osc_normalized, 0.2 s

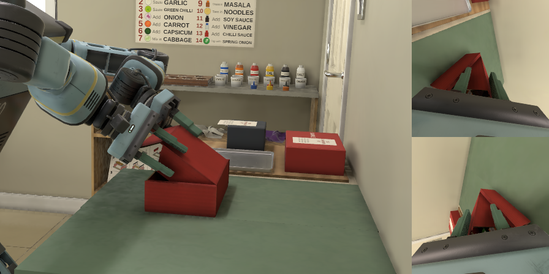R 531 -123 911, 83 17 -53, -38 -52 -76, 45. L 535 86 911, 83 -19 -53, 37 -52 77, 41. Base. Camera 734 -1217 1192, -13 97 -20, 99 14 4

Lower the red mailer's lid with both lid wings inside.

[-0.036, -0.161, 0.029, 0.025, 0.048, -0.014, 0.06, 0.000, 0.000, 0.000, 0.000, 0.000, 0.000, 0.25, 0.000, 0.000, 0.000]
